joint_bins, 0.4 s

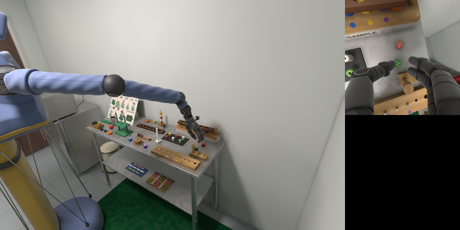R joints 84 42 -120 43 -47 11 -169, 992 -702 952, 28 -13 -95, -2 -99 13, 30, tips 0 -28 174, 15 24 176, -15 24 176. Torso joints 908. Base. Camera 197 -1514 1702, 53 73 -43, 79 -61 -8

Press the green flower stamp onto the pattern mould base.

113 120 128 113 139 133 127 48 128 131 130 128 126 129 128 126 129 128 128 128 128
